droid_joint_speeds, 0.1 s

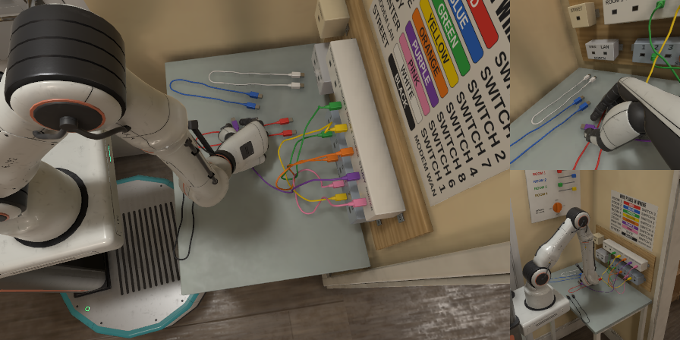R joints 6 41 135 -43 -58 79, 496 166 38, -10 66 -74, 99 11 -4, 8, tips 21 46 177, 22 87 178, 8 62 106, -14 57 94, -30 56 85. Torso joints 556. Camera 451 -270 920, 7 32 -95, 97 -24 -1

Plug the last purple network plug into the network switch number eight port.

[0.00, -0.02, 0.00, -0.02, 0.01, -0.01, 0.94, 0.000, 0.000, 0.000, 0.000, 0.000, 0.000, 0.000, 0.000, 0.000, 0.000, 0.000, 0.000, 0.000, 0.000, 0.000, 0.000]
